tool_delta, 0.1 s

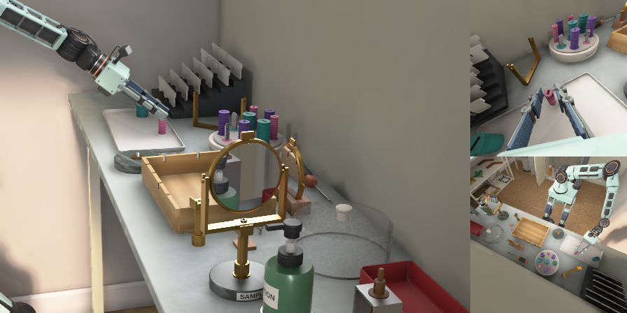R -178 611 1977, 80 60 1, 2 -1 -100, 31. Base. Camera 678, 1 35 94, 100 -3 0

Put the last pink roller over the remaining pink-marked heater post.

R500500500500500500481 B500500500
